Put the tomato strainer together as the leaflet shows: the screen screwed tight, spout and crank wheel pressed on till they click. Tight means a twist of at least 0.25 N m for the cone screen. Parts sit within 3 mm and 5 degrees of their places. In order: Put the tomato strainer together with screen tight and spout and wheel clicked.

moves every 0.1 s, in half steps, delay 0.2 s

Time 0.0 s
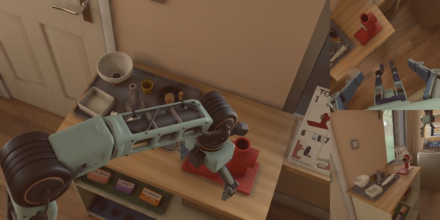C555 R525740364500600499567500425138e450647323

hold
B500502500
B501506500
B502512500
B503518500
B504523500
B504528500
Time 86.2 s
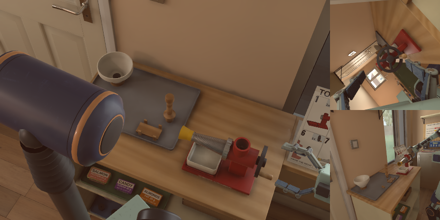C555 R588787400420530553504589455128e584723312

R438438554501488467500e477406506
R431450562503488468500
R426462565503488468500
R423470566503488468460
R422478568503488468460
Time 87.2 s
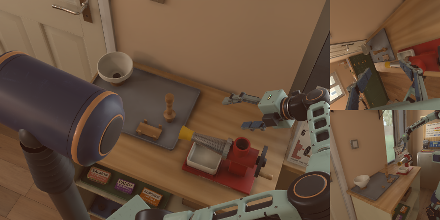C555 R551764432442573537565569466082e568680329

R423498569503490468466
R420498571504488466500
R422500570504488466500
R422500570503488468500
R422500570503488468500
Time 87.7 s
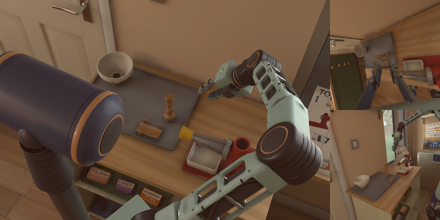C555 R532764450460585534584549475026e556669345

R422502570504490466500
R421504572506490467500e417492574
R420506571504488466500e419502575
R422510570504488466500e414512575
R421514572504490469500
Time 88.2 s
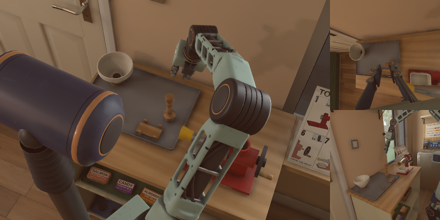C555 R510764469484593533597522486026e534664366

R423520569502494480500
R423524569
R427536567502500497500
R430544563
R433558558
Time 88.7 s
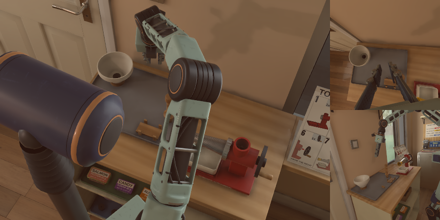C555 R488769488501594533600501495026e514672386

R443572555
R452582549
R459580545
R473572535
R487558525
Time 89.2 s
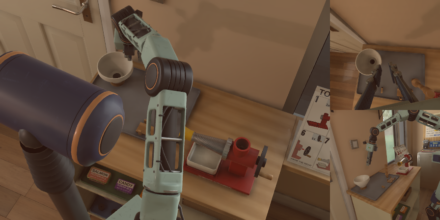C555 R470787504502594534600500495026e498695405

R498532513
hold
hold
hold
hold
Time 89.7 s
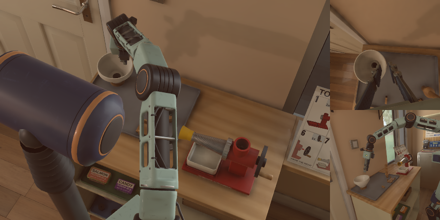C555 R467797509502594534600500494026e495702408

R502504501
R501518506
R503534514
R502546518
R502548518
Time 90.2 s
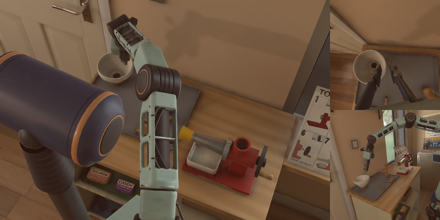C555 R467799510502594534600500494026e495705409

R501544516
R501534513
R500518507
R501506503
hold
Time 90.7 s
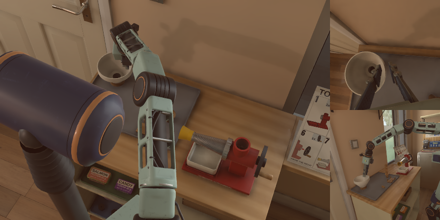C555 R468810514502594534600500494026e493715411

R500500500500500500474
hold
hold
hold
hold
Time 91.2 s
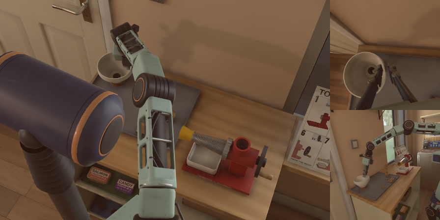C555 R468811514502594534600500494014e492716411

hold
hold
hold
R500472500500498500500e509486497
R502444497500494500500e519466494
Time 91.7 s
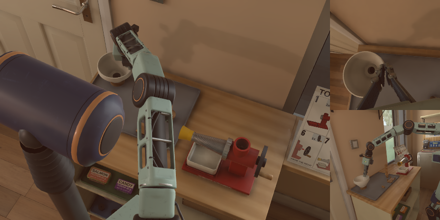C555 R468811514502594534600500494004e492716411

R511418488501484498500
R520412478502472497500
R535410463502464497500
R545418453502464497500
R553426444502464497500
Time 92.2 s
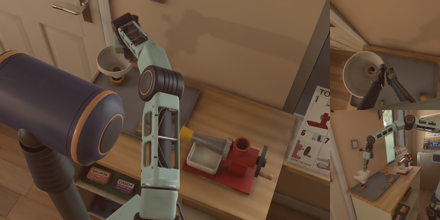C555 R470795512500593536600498507004e499703408

R555434438502462497500
R556440437501462496500e583446440
R560444434501464496500
R563450434501464496500
R562452431502462497500
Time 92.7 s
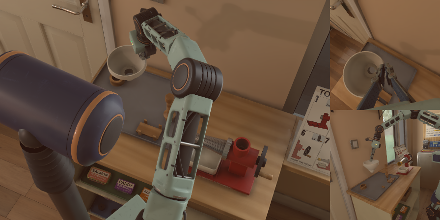C555 R485774495490592537590492543004e524679389

R563454429502462497500
R566456429501462496500
R566462429501462496500
R567466427501464496500e568498426
R568468426502464497500e568504426
